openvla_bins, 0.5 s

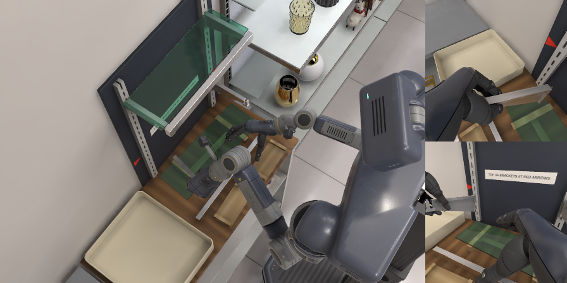R 101 24 1728, -47 75 46, -84 -54 0, 96, tips 15 -12 123, 21 106 124, 4 107 126, -13 107 122, -28 103 103. L -56 122 1661, -16 1 99, 71 -69 12, 0, tips 13 -40 123, 23 -52 125, 5 -53 125, -13 -48 121, -26 -53 108. Base. Camera 2528, -5 -45 -89

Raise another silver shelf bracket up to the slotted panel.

120 114 136 217 121 128 255 128 128 128 128 128 128 128 128 128 128 128 128 128 128 128 97 126 133 88 99 130 1 129 128 128 128 128 128 128 128 128 128 128 128 130 128 128 128 128 128
